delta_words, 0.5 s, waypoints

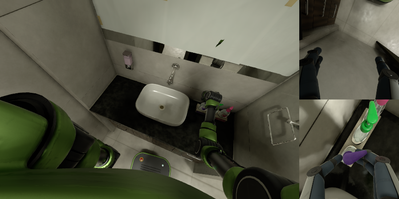R 488 812 465, 39 92 5, 22 -4 -97, 30, tips 0 -25 145, 12 23 147, -12 23 146. L -551 833 171, -17 98 11, -5 10 -99, 126, tips 0 75 145, 12 -74 147, -12 -74 146. Base. Camera 955, 0 85 52, 100 0 0

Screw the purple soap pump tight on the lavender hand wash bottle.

R right 1 up 2 tipnear 8 ccw 62 tipleft 1 open 7t500497500i500504500m500504500 L right 0i500500500m500499500
